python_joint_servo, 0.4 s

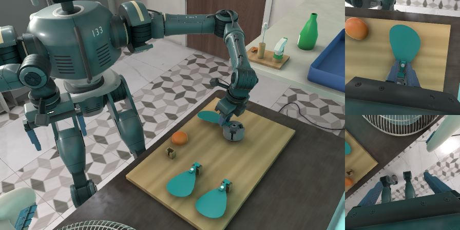R joints 104 41 -86 113 -75 98 -107, 393 -137 221, 0 0 -100, 0 -100 0, 110. L joints 88 71 -97 96 99 -94 -140, 390 390 69, -27 -8 -96, -27 96 0, 20. Torso joints 264. Base. Camera 1062 -96 779, -71 30 -64, 42 90 -4
right.servo_j([1.815, 0.712, -1.503, 1.969, -1.309, 1.704, -1.860])
right.gripper.move(0.110)
left.servo_j([1.532, 1.235, -1.690, 1.674, 1.732, -1.634, -2.437])
left.gripper.move(0.020)
torso.move(0.264)
base.move(0.000, 0.000, 0.000)

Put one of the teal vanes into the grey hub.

left.servo_j([1.537, 1.237, -1.687, 1.677, 1.734, -1.640, -2.437])
left.gripper.move(0.025)
